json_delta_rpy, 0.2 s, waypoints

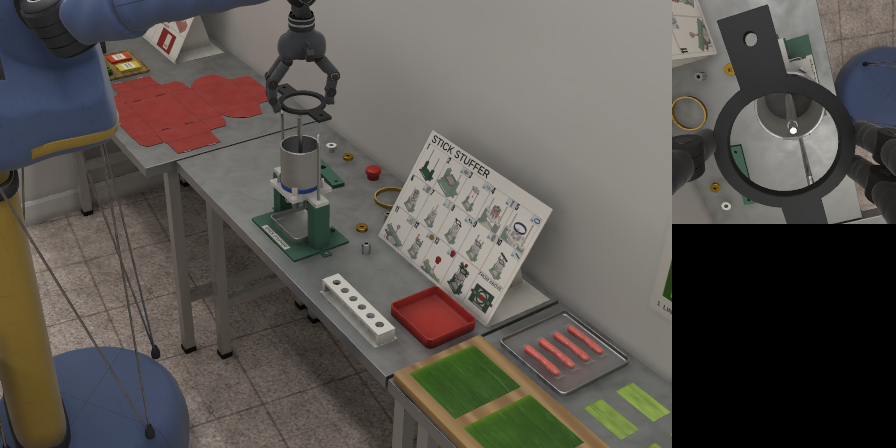R 588 -205 367, 0 0 -100, -98 22 0, 105, tips 0 -65 177, 15 63 178, -15 62 178. Base. Camera -201 -2009 1330, 36 75 -56, 90 -43 1

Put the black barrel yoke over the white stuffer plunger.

{"arm": {"position": {"x": -9.1, "y": -8.5, "z": -7.3}, "rotation": {"roll": -0.2, "pitch": 0.4, "yaw": 0.0}, "grip": 0.59, "thumb": {"thumb_x": 0.0, "thumb_y": 15.3, "thumb_z": 0.1}, "index": {"index_x": 0.0, "index_y": -11.7, "index_z": 0.1}, "middle": {"middle_x": 0.0, "middle_y": -11.4, "middle_z": 0.1}}}
